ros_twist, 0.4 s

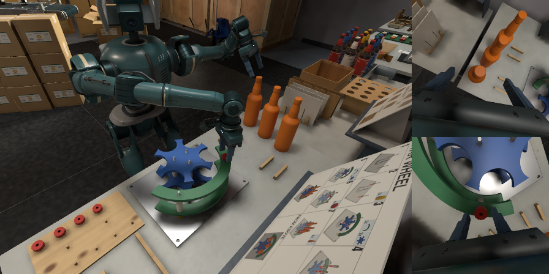R 542 60 168, 0 0 -100, -95 30 0, 48. L 313 453 303, 50 18 -85, 35 -94 0, 110. Base. Camera 919 -362 724, -57 49 -65, 63 78 3

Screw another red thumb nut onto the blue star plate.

right_twist: {linear: {x: -0.075, y: -0.192, z: 0.039}, angular: {x: 0.00, y: -0.01, z: 1.58}}
right_gripper: {position: 0.048}
left_twist: {linear: {x: 0.000, y: 0.000, z: 0.000}, angular: {x: 0.00, y: 0.00, z: 0.00}}
left_gripper: {position: 0.110}
cmd_vel: {linear: {x: 0.000, y: 0.000}, angular: {z: 0.000}}
